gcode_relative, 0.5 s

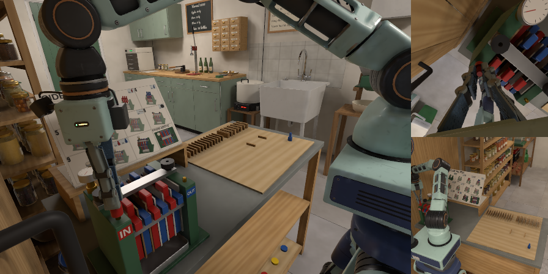R 379 446 243, 0 0 -100, 78 -62 0, 11. Base. Camera 23 571 486, 63 -67 -38, -74 -67 -4

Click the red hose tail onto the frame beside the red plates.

G91 G1 X-1.9 Y1.6 Z0.1 A0.0 B0.0 C0.0 S0.1
